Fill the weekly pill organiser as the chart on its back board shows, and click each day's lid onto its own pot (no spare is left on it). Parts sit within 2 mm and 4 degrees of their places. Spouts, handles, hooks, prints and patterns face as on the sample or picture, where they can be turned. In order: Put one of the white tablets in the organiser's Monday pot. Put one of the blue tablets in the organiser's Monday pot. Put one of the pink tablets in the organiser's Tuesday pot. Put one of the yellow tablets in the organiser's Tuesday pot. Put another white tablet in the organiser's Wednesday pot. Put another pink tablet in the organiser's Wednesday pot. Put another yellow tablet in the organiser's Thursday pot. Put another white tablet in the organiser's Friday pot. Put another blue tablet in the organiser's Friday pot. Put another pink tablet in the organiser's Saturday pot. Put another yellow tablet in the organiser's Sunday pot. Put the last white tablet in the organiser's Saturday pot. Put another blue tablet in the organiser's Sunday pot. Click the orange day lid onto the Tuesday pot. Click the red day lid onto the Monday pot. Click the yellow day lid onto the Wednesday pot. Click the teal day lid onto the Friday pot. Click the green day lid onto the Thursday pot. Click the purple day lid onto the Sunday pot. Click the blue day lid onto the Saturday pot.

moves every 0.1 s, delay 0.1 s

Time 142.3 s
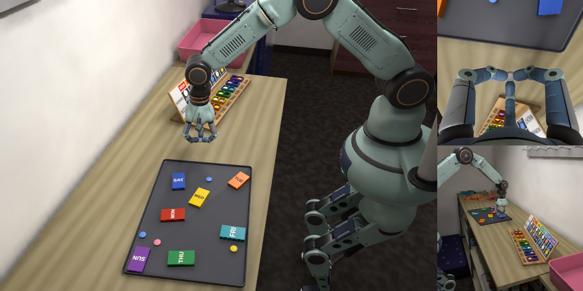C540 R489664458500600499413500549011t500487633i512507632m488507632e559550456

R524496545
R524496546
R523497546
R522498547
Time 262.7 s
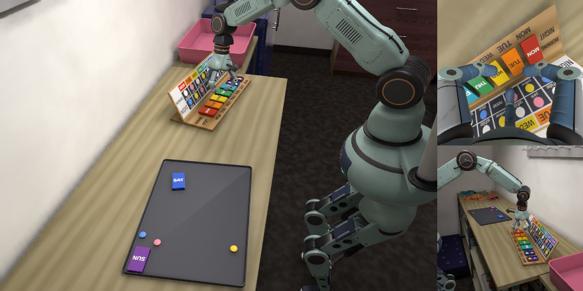C540 R501661527491598480401489491047t500469633i527516632m472515633e567557494

R485496450
R485497449
R485498448
R486500449
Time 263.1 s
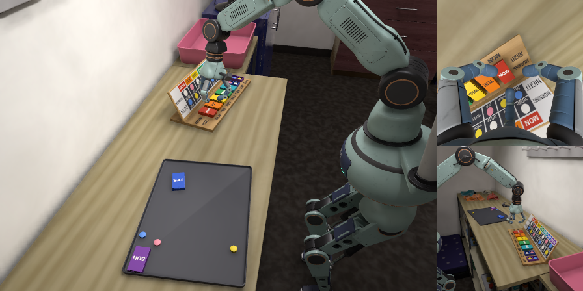C540 R494658505491598481401489491046t500469632i527516632m472515633e565551483

R485501449
R486501450
R485502450
R485503450
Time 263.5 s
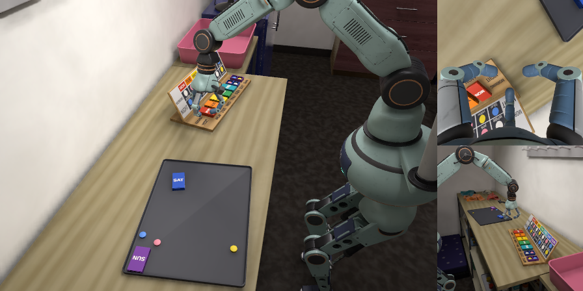C540 R488659483492598481401490491046t500469632i527516632m472515633e563550473

R486503450
R486503450
R486504451
R485505450499500500500
